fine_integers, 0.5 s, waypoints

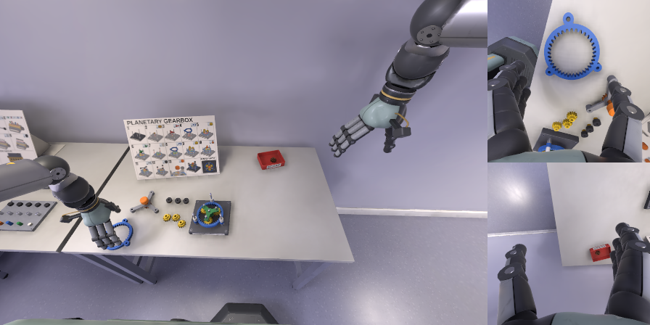R 528 -325 397, 0 0 -100, 0 100 0, 126, tips 0 -75 145, 23 74 147, 0 74 147, -23 74 147. L 416 495 85, -2 -1 -100, 95 32 -2, 122, tips 0 71 145, 23 -69 147, 0 -69 146, -23 -69 147. Base. Camera 134 3 745, 68 2 -73, 2 -100 0
52796,-32467,39670,-17,-31399,17,12610,0,-7532,14508,2303,7366,14673,0,7366,14673,-2303,7365,14673,41565,49542,8485,-18191,-25473,284,12218,0,7064,14526,2303,-6870,14684,0,-6923,14630,-2303,-6853,14724,0,0,0

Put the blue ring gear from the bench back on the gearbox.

52807,-32461,39668,-15,-31399,16,12610,0,-7528,14510,2303,7361,14675,0,7360,14675,-2303,7361,14675,41111,52041,7034,-17780,-25774,148,12262,0,7106,14493,2303,-6897,14677,0,-6944,14616,-2303,-6863,14715,13,-6,4
